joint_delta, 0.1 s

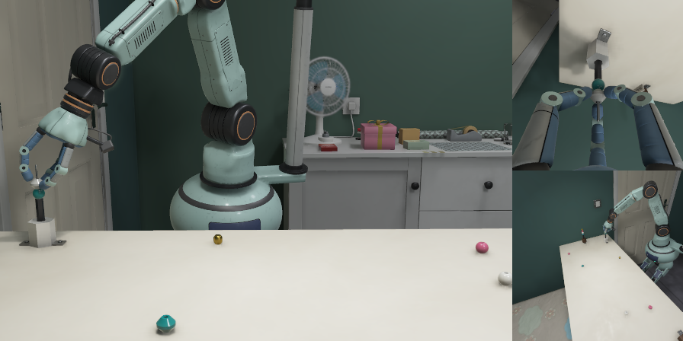R joints 48 12 109 -18 29 -9, 304 -440 136, 6 -48 -87, 92 -31 24, 23, tips 0 -18 146, 17 10 146, -18 10 146. Torso joints 160. Base. Camera 1399 -231 349, -96 20 -19, 21 98 -1

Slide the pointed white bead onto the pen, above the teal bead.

R503489500507502493511t500494500i504503500m496502500 B500500500
